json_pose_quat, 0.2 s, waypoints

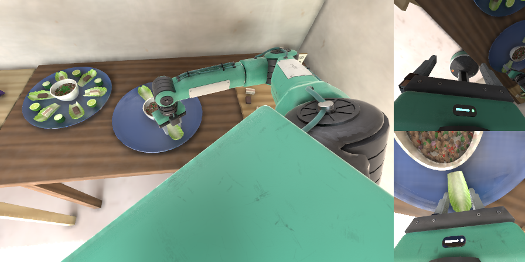R 471 -222 37, -1 0 -100, -9 -100 0, 49. L 609 203 350, 0 0 -100, 0 -100 0, 110. Head -40 58. Camera 109 -44 642, 40 -34 -85, -64 -77 0
{"right": {"position": [0.471, -0.222, 0.037], "rotation": [0.002, 0.999, -0.045, -0.002], "gripper": 0.049}, "left": {"position": [0.609, 0.203, 0.350], "rotation": [0.000, -1.000, 0.000, 0.001], "gripper": 0.110}, "head": [-0.700, 1.011]}

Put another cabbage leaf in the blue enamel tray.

{"right": {"position": [0.470, -0.223, 0.024], "rotation": [0.000, 0.999, -0.045, 0.000], "gripper": 0.047}}
